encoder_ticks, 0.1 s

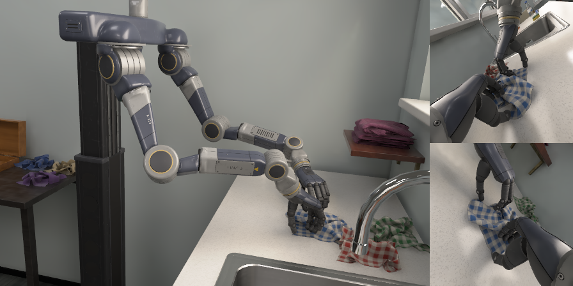R joints 25 39 -50 60 42 -52 -27, 616 -129 927, 4 -3 -100, 79 61 1, 36, tips 15 21 124, 21 72 125, 4 72 125, -13 73 122, -28 75 109. L joints -5 41 -5 39 59 -53 -77, 634 -6 936, 17 -30 -94, -47 81 -34, 39, tips 15 -20 124, 21 -73 125, 4 -74 125, -12 -74 122, -28 -76 109. Torso joints 747. Base. Camera 596 -1188 1442, -23 94 -25, 97 25 5
2329,2496,1480,2730,2528,1457,1745,36,15,21,124,21,72,125,4,72,125,-13,73,122,-28,75,109,1994,2511,1995,2495,2721,1444,1175,39,15,-20,124,21,-73,125,4,-74,125,-12,-74,122,-28,-76,109,747,0,0,2048

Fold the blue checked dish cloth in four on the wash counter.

2327,2496,1481,2726,2529,1460,1743,36,15,21,124,21,72,125,4,72,125,-13,73,122,-28,74,109,1994,2511,1995,2495,2720,1444,1175,39,15,-20,124,21,-73,125,4,-74,125,-12,-73,122,-27,-75,109,747,0,0,2048
